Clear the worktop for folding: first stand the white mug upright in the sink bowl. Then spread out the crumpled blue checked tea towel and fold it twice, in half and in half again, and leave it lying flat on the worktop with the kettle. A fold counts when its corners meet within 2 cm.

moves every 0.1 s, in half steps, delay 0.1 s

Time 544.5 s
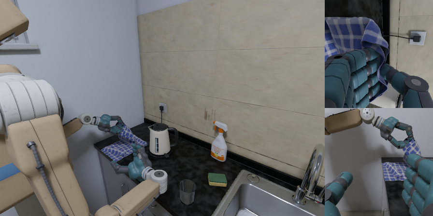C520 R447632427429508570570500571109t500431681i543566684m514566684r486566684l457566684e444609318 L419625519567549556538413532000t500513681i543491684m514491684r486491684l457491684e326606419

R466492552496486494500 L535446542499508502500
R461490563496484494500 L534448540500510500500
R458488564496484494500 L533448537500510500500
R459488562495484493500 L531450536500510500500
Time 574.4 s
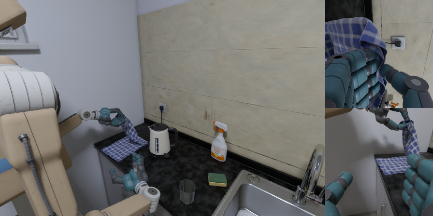C520 R445644424440503580580500560110t500431681i543566684m514566684r486566684l457566684e437605314 L418613521566538565528408525000t500513681i543491684m514491684r486491684l457491684e325603414

hold
hold
hold
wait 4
L504492505
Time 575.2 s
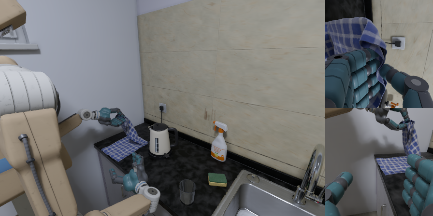C520 R445644424440503580580500560110t500431681i543566684m514566684r486566684l457566684e437605314 L418613521566538565528408525000t500513681i543491684m514491684r486491684l457491684e325603413

L512486511500502500500
L524476523499504502500
L533470532498506504500
L539466538498506504500
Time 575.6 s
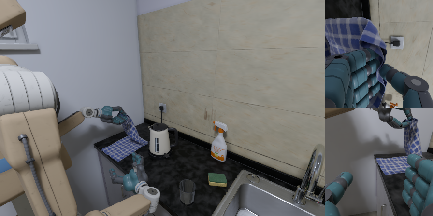C520 R445644424440503580580500560110t500431681i543566684m514566684r486566684l457566684e437605314 L423609527567539563530408525000t500513681i543491684m514491684r486491684l457491684e328601422

L541464539498506504500
L542462537496506503500
L540462536496504503500
L539468538495502504500
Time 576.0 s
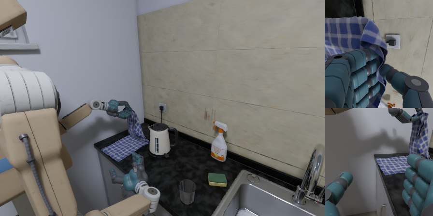C520 R445644424440504580580500560110t500431681i543566684m514566684r486566684l457566684e437605314 L432602536569542559533409526000t500513681i543491684m514491684r486491684l457491684e336596435

L541474539495502504500
L543480540496502503500
L541486539496500503500
L538492540496500503500
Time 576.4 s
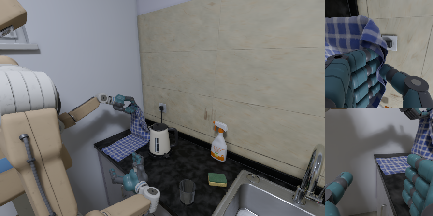C520 R445644424440504580580500560110t500431681i543566684m514566684r486566684l457566684e437605314 L442599545568546557536411529000t500513681i543491684m514491684r486491684l457491684e345588446

L537498537496500503500
L537502537497502501500
L537502537499504502500
L536502539499504502500
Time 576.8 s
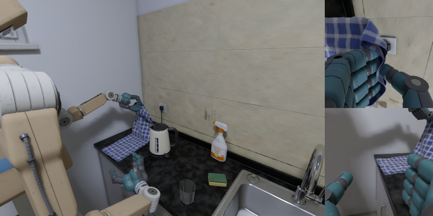C520 R445644424440503580580500560110t500431681i543566684m514566684r486566684l457566684e437605313 L451600555568549554538413530000t500513681i543491684m514491684r486491684l457491684e354579454

L534502535499504502500
L525500526
L514498516502502501500
L498496499500500500500
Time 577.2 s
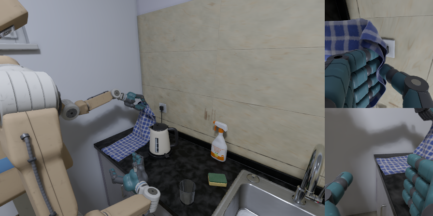C520 R445644424440503580580500560110t500431681i543566684m514566684r486566684l457566684e437605313 L457601562570550552540413530000t500513681i543491684m514491684r486491684l457491684e361571460

L481492484500498500500
L467492468500496500500
L458492458500494500500
L457498458501494498500
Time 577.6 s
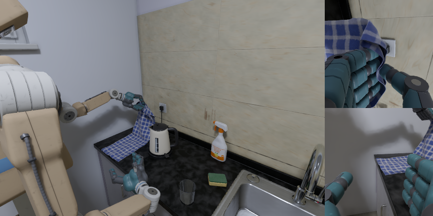C520 R445644424440503580580500560110t500431681i543566684m514566684r486566684l457566684e437605313 L451599556568550554539413531000t500513681i543491684m514491684r486491684l457491684e355578455

L458502458501496498500
L458510458501496498500
L460514459
L462520460504498497500
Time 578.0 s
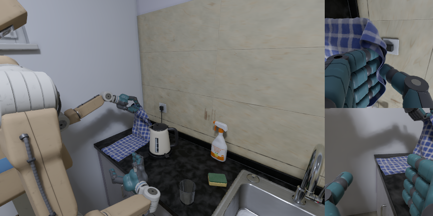C520 R445644424440503580580500560110t500431681i543566684m514566684r486566684l457566684e437605314 L441602547566549557537413532000t500513681i543491684m514491684r486491684l457491684e346587447

L465522462
L466526460502500496500
L465524462502500496500
L464524461504498497500
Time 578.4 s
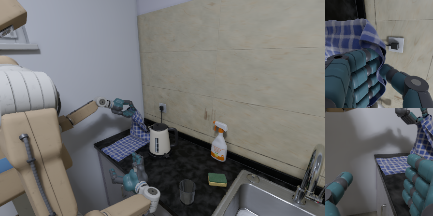C520 R445644424440503580580500560110t500431681i543566684m514566684r486566684l457566684e437605314 L434607539567546558535411530000t500513681i543491684m514491684r486491684l457491684e338594438

L464522461504496497500
L464524461
L466522465501498498500
L474518471501498498500
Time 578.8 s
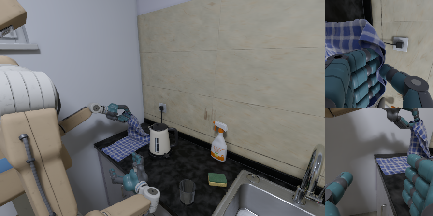C520 R445644424440503580580500560110t500431681i543566684m514566684r486566684l457566684e437605314 L426613531566544561533410530000t500513681i543491684m514491684r486491684l457491684e332599427

L483510480501498498500
L492504489
hold
hold
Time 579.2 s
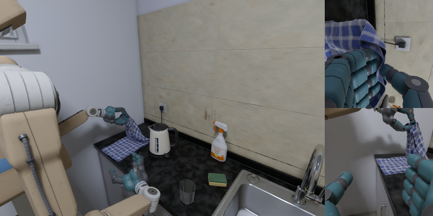C520 R445644424440503580580500560110t500431681i543566684m514566684r486566684l457566684e437605314 L424615529566544561532410530000t500513681i543491684m514491684r486491684l457491684e330600424

hold
hold
hold
hold
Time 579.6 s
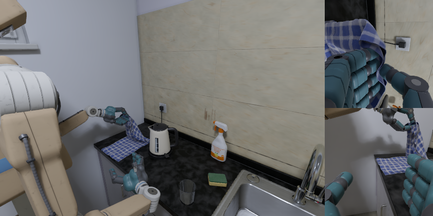C520 R445644424440503580580500560110t500431681i543566684m514566684r486566684l457566684e437605314 L424615529566544561532410530000t500513681i543491684m514491684r486491684l457491684e330600424

hold
hold
hold
hold
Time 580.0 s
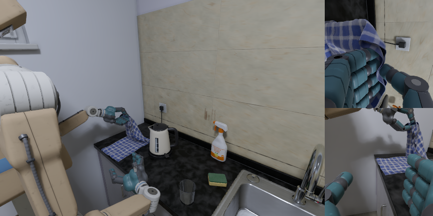C520 R445644424440503580580500560110t500431681i543566684m514566684r486566684l457566684e437605314 L424615529566544561532410530000t500513681i543491684m514491684r486491684l457491684e330600424

hold
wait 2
L496496495
L491496491501498498500
L488498489
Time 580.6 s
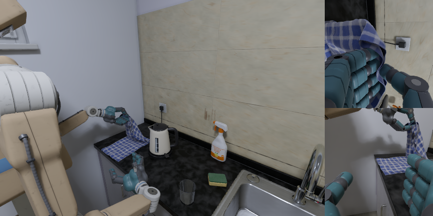C520 R445644424440503580580500560110t500431681i543566684m514566684r486566684l457566684e437605314 L423615529566543561532410530000t500513681i543491684m514491684r486491684l457491684e329601423

L487498486503500499500
L488496489503500499500
L491496491
L496498495501500498500
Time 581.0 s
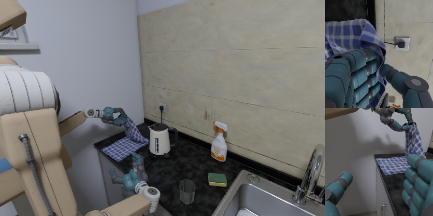C520 R445644424440503580580500560110t500431681i543566684m514566684r486566684l457566684e437605314 L421615526566542562531409529000t500513681i543491684m514491684r486491684l457491684e327601420

L499498497
hold
hold
hold
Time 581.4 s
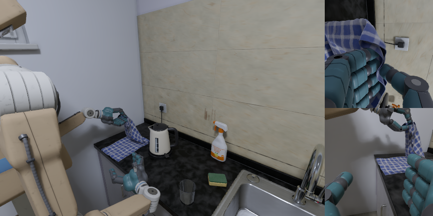C520 R445644424440503580580500560110t500431681i543566684m514566684r486566684l457566684e437605314 L421615526566542562530409528000t500513681i543491684m514491684r486491684l457491684e327601420

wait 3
L502502496
L505506496500498500500
L505512496
L507514495500498500500
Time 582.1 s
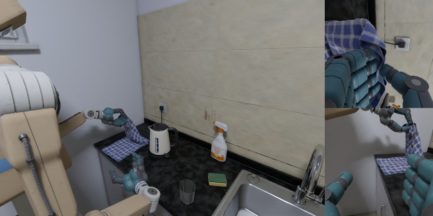C520 R445644424440503580580500560110t500431681i543566684m514566684r486566684l457566684e437605314 L421617526566542563530409529000t500513681i543491684m514491684r486491684l457491684e328602419

L507516495500498500500
L507516495500498500500
L505514496500498500500
L505508496500498500500
